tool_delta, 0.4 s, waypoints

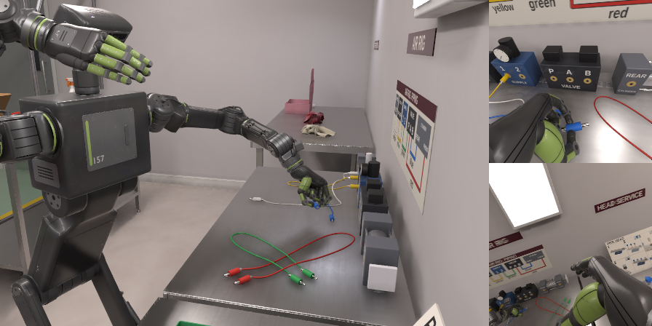R -222 39 785, 61 56 56, 73 -10 -68, 96, tips 15 -12 123, 21 106 124, 4 106 125, -13 107 122, -28 104 102. L 216 470 1124, 0 87 -49, -96 -14 -24, 2, tips 17 -34 106, 21 -57 108, 7 -45 62, -10 -42 56, -22 -42 50. Base. Camera 520, 0 28 96, 100 0 0

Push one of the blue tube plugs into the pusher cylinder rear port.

R500500500 L545517514507507457498t504479487i502519487m500500501r500499500l501501501 B500500500
